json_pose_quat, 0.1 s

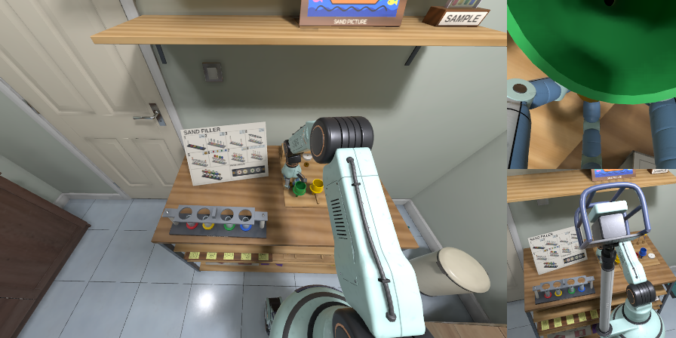R 569 14 26, -5 -10 -99, -1 100 -9, 25, tips 0 -20 147, 18 11 146, -18 10 146. Base. Head 0 50. Camera 45 210 768, 64 0 -77, 0 -100 0
{"arm": {"position": [0.569, 0.014, 0.026], "rotation": [0.027, 0.005, -0.998, 0.048], "gripper": 0.025, "thumb": [0.000, -0.020, 0.147], "index": [0.018, 0.011, 0.146], "middle": [-0.018, 0.010, 0.146]}, "base": [0.000, 0.000, 0.000], "head": [0.000, 0.871]}

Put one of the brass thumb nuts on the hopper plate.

{"arm": {"position": [0.568, 0.016, 0.032], "rotation": [0.027, 0.014, -0.998, 0.048], "gripper": 0.010, "thumb": [0.000, -0.014, 0.144], "index": [0.012, 0.006, 0.144], "middle": [-0.011, 0.006, 0.143]}, "head": [-0.003, 0.870]}
